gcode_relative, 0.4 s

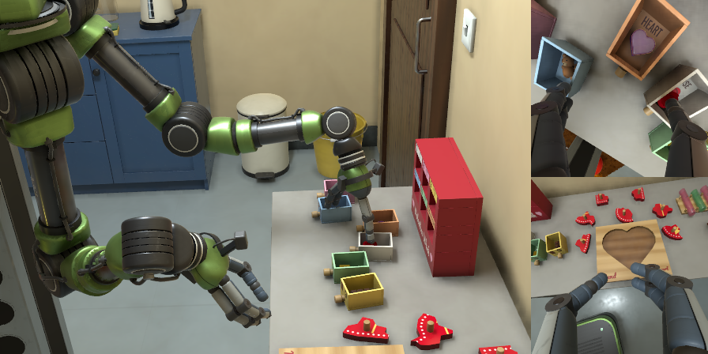R 385 -392 201, 63 -14 -76, -21 -98 0, 32, tips 0 -25 145, 12 24 146, -12 24 146. L 653 27 54, -5 12 -99, 37 -92 -13, 126, tips 0 75 145, 12 -74 147, -12 -74 147. Base. Camera 309 -1229 920, 10 86 -50, 99 -15 -6

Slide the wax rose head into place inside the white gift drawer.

T1 G91 G1 X0.0 Y0.0 Z0.0 A0.0 B0.0 C0.0 S32.2
T2 G91 G1 X-1.4 Y-8.8 Z0.0 A0.1 B-0.5 C7.6 S126.1
